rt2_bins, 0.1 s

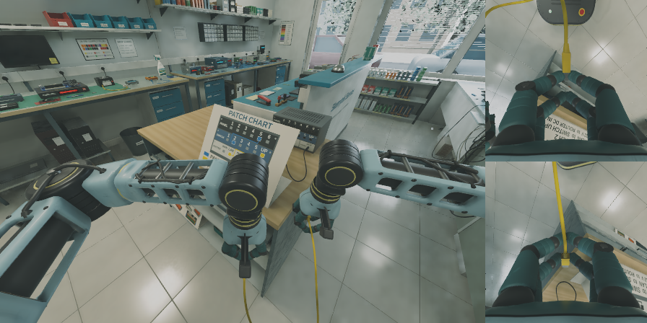R 403 -171 950, 10 -2 -99, 18 98 0, 0, tips 19 -4 129, 19 5 130, -19 10 130, -19 -13 131. L 330 1 959, 5 0 -100, -1 100 0, 1, tips 19 9 130, 19 -8 130, -19 -5 130, -19 5 130. Base. Camera 142 0 1351, 80 2 -60, 2 -100 0

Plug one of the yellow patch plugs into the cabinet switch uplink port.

0 128 128 128 128 128 128 255 128 128 128 128 128 128 128 128 128 128 128 128 128 128 128 128 128 128 255 128 128 128 128 128 128 128 128 128 128 128 128 127 124 130
